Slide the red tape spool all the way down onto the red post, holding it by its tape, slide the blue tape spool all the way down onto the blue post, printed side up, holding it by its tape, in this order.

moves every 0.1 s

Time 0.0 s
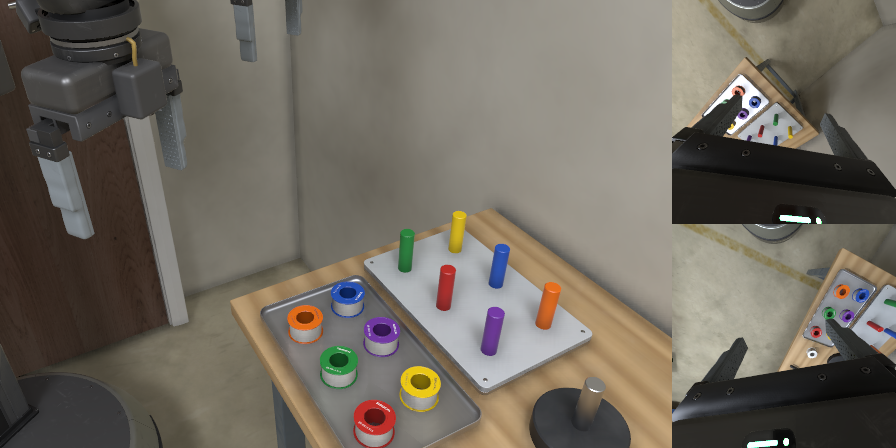C536 R455574363500600500545500590110e391480354 L478574460500600500544500590110e453490515

hold
R500502500 L500502500
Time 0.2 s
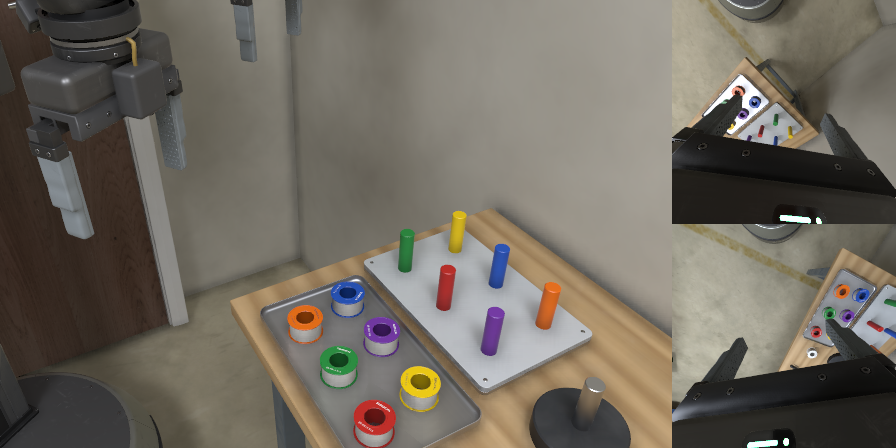C536 R455574363500600500545500590110e391480354 L478574460500600500544500590110e453490515

R500507500e500507500 L500507500e500507500
R500515500e500515500 L500514500e500515500
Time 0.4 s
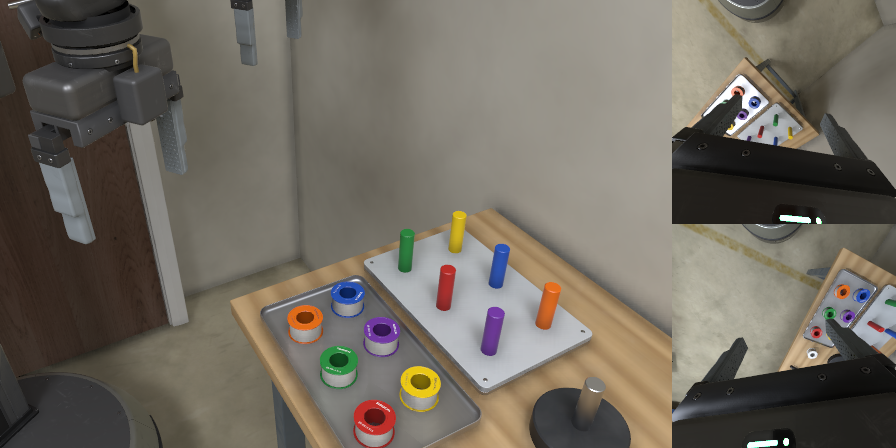C536 R455576363500600500545500590110e391481354 L478576460500600500544500590110e453491515

R500521500e500521500 L500521500e500521500
R500526500e501523499 L500526500e502524500
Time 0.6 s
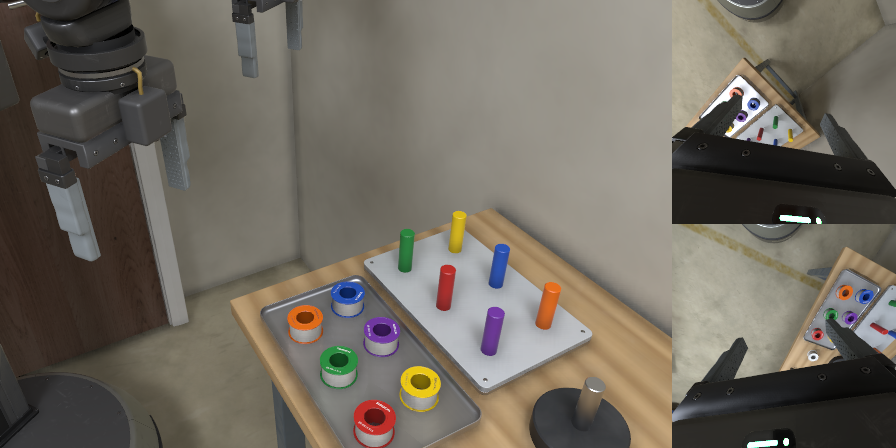C536 R455581363500600500545500590110e391485354 L478581460500600500544500590110e453496516

R500526500e502524499 L500527500e502524500
R500523500e501522500 L500523499e501522500
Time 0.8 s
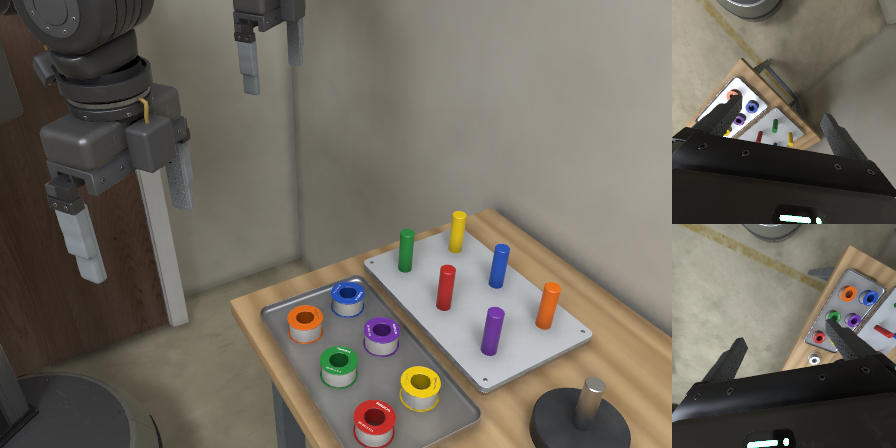C536 R455586363500600500545500590110e392490354 L478586460500600500544500590110e454501515

R500520500e500520500 L499520500e500521500
R499518500e499519500 L499518500e499520500
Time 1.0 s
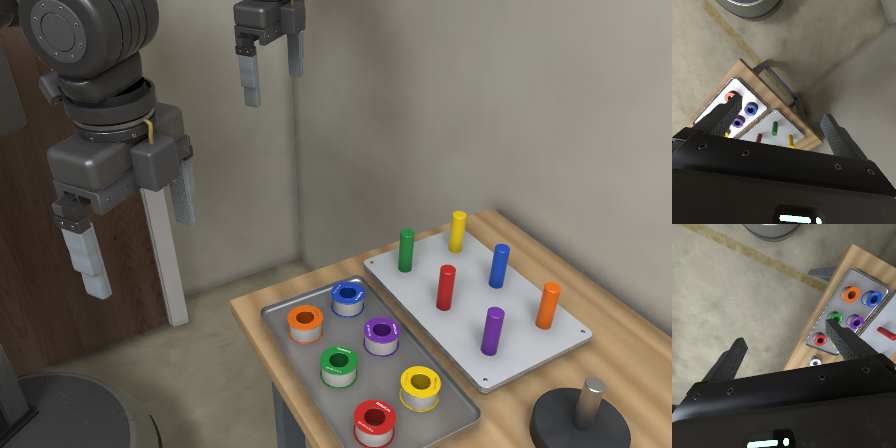C536 R455590363500600500545500590110e392495354 L478591460500600500545500590110e454505515

R499520500e499521500 L500520500e500521500
R500521500e499522500 L500521500e499521500
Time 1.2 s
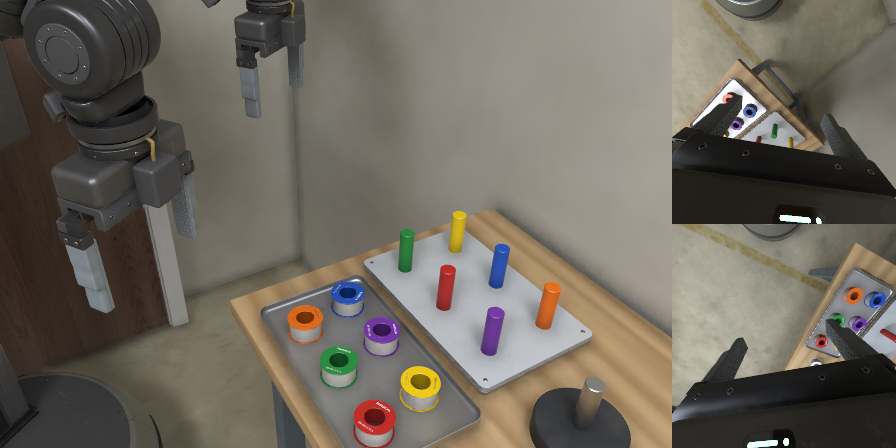C536 R455595363500600500545500590110e391499354 L478595460500600500544500590110e454510515

R500522500e500522500 L500522500e500522500
R500521500e500521500 L500521500e500521500
